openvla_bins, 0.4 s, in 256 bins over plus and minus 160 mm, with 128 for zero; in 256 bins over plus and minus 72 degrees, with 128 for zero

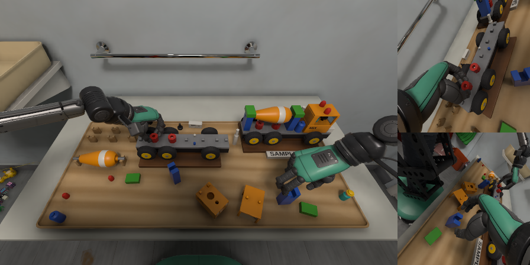R 256 143 460, 1 65 76, -100 7 -4, 54, tips 15 12 124, 24 81 125, 6 81 126, -10 40 66, -21 39 59. L -149 11 585, -2 65 76, -63 58 -51, 20, tips 15 -29 124, 24 -65 125, 6 -64 125, -10 -43 56, -22 -42 51. Base. Head 0 43. Camera 1292, 0 -64 -77

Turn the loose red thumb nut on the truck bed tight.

128 128 128 128 128 128 143 128 128 128 128 128 128 128 128 128 128 128 128 128 128 128 128 128 128 127 166 173 15 128 128 128 128 128 128 128 128 128 128 128 128 128 128 128 128 128 128 128 128
